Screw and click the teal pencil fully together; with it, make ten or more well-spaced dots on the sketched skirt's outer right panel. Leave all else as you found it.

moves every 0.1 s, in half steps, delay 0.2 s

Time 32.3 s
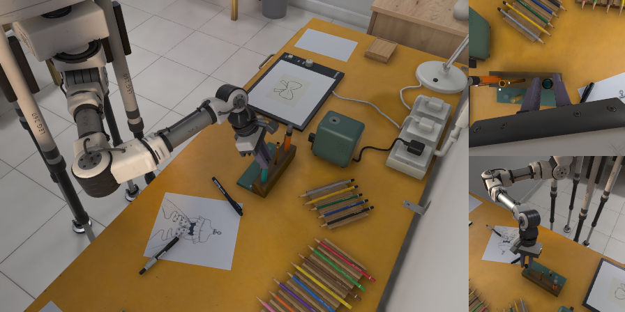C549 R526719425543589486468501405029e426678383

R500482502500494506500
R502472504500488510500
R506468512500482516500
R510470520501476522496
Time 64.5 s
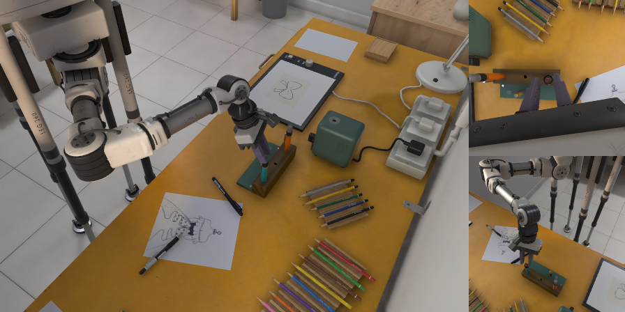C549 R524713425539591486467500406024e426665385

R500486504500502500500
R502476512500506500500
R505480532500514498500
R509492558498524498500
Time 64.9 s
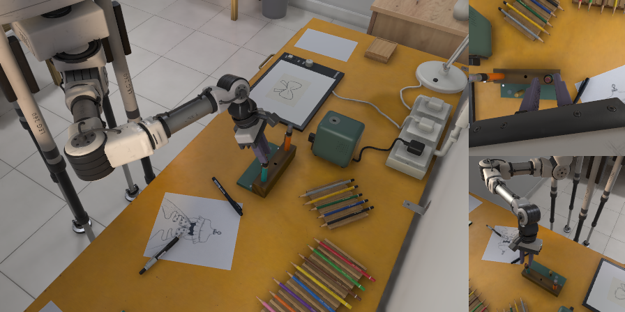C549 R524712426539591486467500406025e426665385

R512506580498532498500e575472540
R514516592498536498500
R514528594498538498500
R514542588498540498500
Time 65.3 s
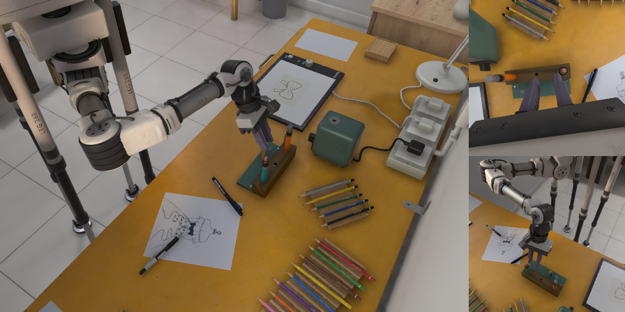C549 R526710436538590479452500412025e436660390

R512560576498540498500
R509574560498538496500
R505582540498536496500e559534549
R505580524500532498500
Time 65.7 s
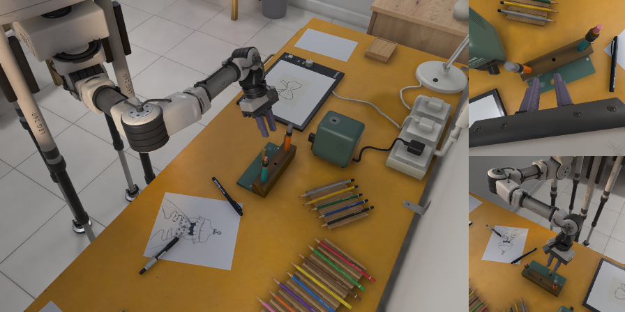C549 R529718455532589468430499429025e456661402

R502562512500524498500
R500544504500514500500
R500520500
hold
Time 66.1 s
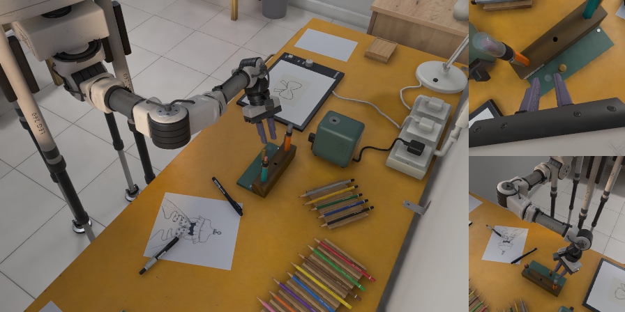C549 R530734461525588460416500446025e466668410

R500500500
hold
R500502500
R500512500
R502524500
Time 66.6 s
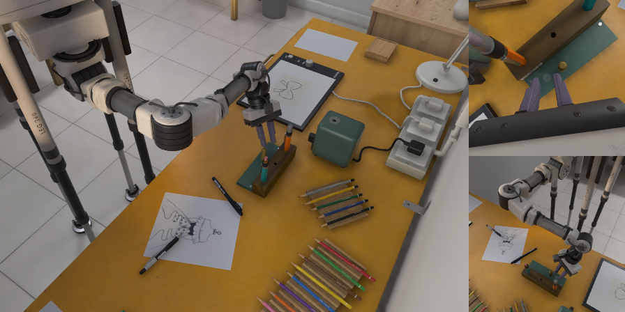C549 R530737461524588460414500448025e466670411

R502532500
R502530500
R500522500
R500512500
